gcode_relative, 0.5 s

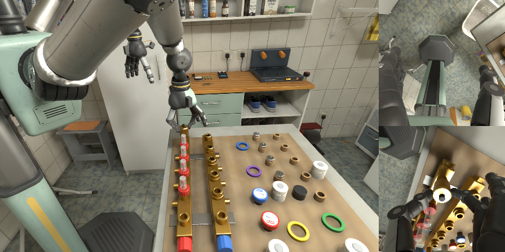R 363 -350 121, 0 1 -100, 96 -27 0, 26, tips 0 -22 144, 23 77 145, 0 21 146, -23 78 145. L 408 -47 239, 0 0 -100, 0 -100 0, 126, tips 0 76 145, 23 -74 147, 0 -74 147, -23 -74 147. Base. Camera -35 -788 482, 60 61 -52, 70 -72 -4

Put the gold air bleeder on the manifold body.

T1 G91 G1 X0.4 Y-0.8 Z-0.9 A-0.1 B-0.1 C1.6 S28.0
T1 M100 (thumb) 0.0 -23.6 8.8
T1 M100 (middle) 0.0 34.0 15.9
